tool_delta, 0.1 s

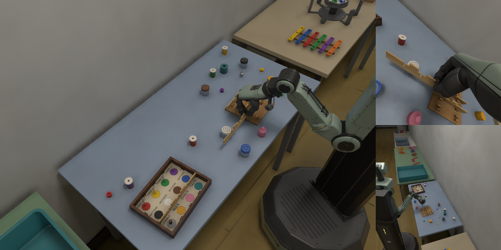R 213 936 837, 0 100 2, -80 -1 59, 0, tips 19 47 148, 30 65 150, 8 64 149, -13 52 67. Base. Camera 1025, -3 77 64, 100 4 0

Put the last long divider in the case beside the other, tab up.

R553512499499501499500t502516494i498491497m499492496r500500500 B500500500
